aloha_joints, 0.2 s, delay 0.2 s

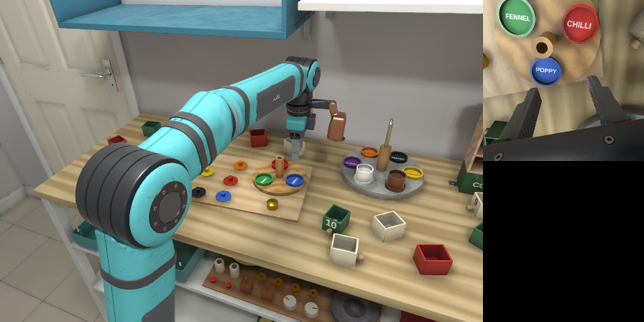R joints 27 8 89 0 82 76, 669 -311 111, 0 0 -100, 97 -23 0, 57. Camera -154 -244 641, 82 10 -57, 8 -100 -6
[0.472, 0.143, 1.554, -0.001, 1.438, 1.329, 0.52]

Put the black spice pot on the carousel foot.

[0.298, 0.100, 1.603, 0.004, 1.433, 1.501, 0.52]
